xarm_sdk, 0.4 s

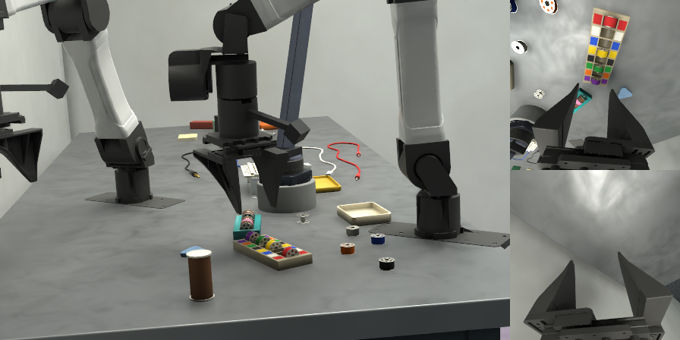R 388 -220 921, 0 0 -100, -2 100 0, 75. L 235 103 869, -4 -6 -100, 90 -44 -1, 53. Camera 1172 770 1137, -80 -57 -19, -57 82 -6
right.set_servo_cartesian([388.1, -220.0, 921.2, 179.8, 0.2, -178.8])
right.set_gripper_position(850)
left.set_servo_cartesian([235.3, 102.6, 869.3, -179.3, 3.9, 63.7])
left.set_gripper_position(599)

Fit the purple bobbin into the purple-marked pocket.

right.set_servo_cartesian([388.2, -220.1, 921.2, 179.8, 0.2, -178.8])
left.set_servo_cartesian([261.7, 123.4, 921.3, -180.1, 1.0, 64.0])
left.set_gripper_position(849)
